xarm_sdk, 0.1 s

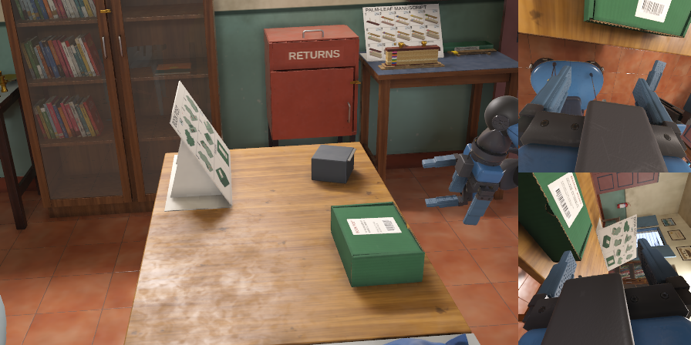R 426 -206 157, 97 -18 -14, 14 -3 99, 94. L 410 -41 187, 17 -26 -95, -5 -97 26, 94. Base. Camera 915 1076 788, -6 -91 -41, -100 8 -4
right.set_servo_cartesian([425.7, -206.0, 157.2, 98.1, 0.0, 79.4])
right.set_gripper_position(849)
left.set_servo_cartesian([409.6, -41.2, 187.2, 164.9, -9.9, -0.3])
left.set_gripper_position(850)
base.move(0.0, 0.0, 0.0)

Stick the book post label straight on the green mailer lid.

finish()
